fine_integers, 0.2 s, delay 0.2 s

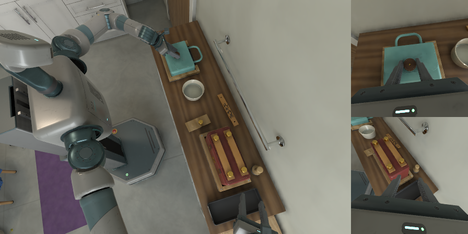R 560 -597 229, 46 45 -77, 71 -71 0, 60. L 591 285 92, 57 -3 -82, -6 -100 0, 45. Base. Camera 356 -437 1015, 7 34 -94, 93 -37 -6
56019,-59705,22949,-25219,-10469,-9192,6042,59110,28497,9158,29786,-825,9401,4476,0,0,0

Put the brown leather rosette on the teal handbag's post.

56011,-59683,22962,-25222,-10475,-9196,6042,59026,28482,8922,29781,-827,9399,3481,-3,2,2
